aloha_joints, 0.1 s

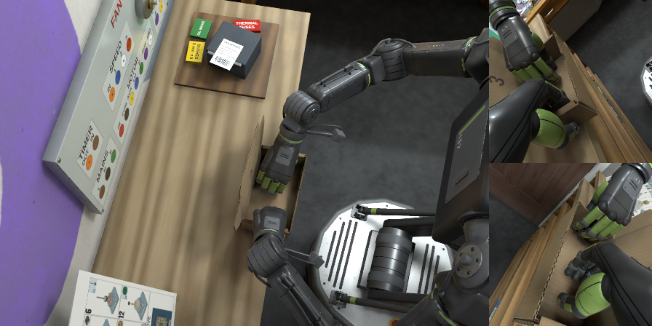R joints 40 20 -56 95 61 -67 -38, 428 29 818, 12 1 -99, 1 100 1, 28, tips 15 26 124, 21 69 125, 4 69 125, -13 70 121, -28 72 109. L joints 21 40 -28 107 72 -77 -50, 403 168 824, 5 1 -100, -13 99 0, 4, tips 17 -40 122, 21 -58 124, 4 -60 124, -12 -61 121, -28 -62 109. Torso joints 433. Base. Camera 378 484 1973, 12 -38 -92, -95 -31 1
[0.363, 0.693, -0.488, 1.861, 1.250, -1.350, -0.877, 0.04, 0.017, -0.040, 0.122, 0.021, -0.058, 0.124, 0.004, -0.060, 0.124, -0.012, -0.061, 0.121, -0.028, -0.062, 0.109, 0.701, 0.342, -0.979, 1.652, 1.058, -1.173, -0.660, 0.29, 0.015, 0.026, 0.124, 0.021, 0.069, 0.125, 0.004, 0.069, 0.125, -0.013, 0.070, 0.121, -0.028, 0.072, 0.109, 0.433, 0.000, 0.000, 0.000]

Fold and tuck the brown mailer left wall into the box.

[0.367, 0.687, -0.487, 1.857, 1.247, -1.344, -0.874, 0.00, 0.018, -0.067, 0.109, 0.020, -0.046, 0.119, 0.004, -0.053, 0.122, -0.012, -0.059, 0.120, -0.027, -0.060, 0.109, 0.697, 0.340, -0.992, 1.640, 1.049, -1.180, -0.660, 0.42, 0.016, 0.020, 0.125, 0.023, 0.080, 0.127, 0.004, 0.072, 0.125, -0.013, 0.072, 0.121, -0.028, 0.074, 0.109, 0.433, 0.000, 0.000, 0.001]
